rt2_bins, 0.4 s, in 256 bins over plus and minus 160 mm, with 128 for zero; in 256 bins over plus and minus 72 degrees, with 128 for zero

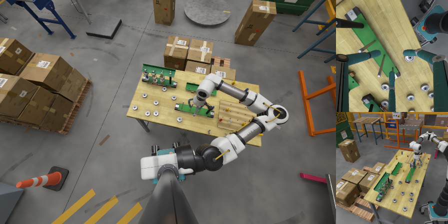R 364 -262 181, -1 0 -100, -15 99 0, 61, tips 0 -37 199, 32 19 200, -32 18 199. Base. Camera 41 -17 1046, 36 -4 -93, -13 -99 0

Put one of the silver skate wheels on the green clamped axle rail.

0 125 172 72 128 127 133 165 128 128 128 128 128 128 128 128 128 128 128 128
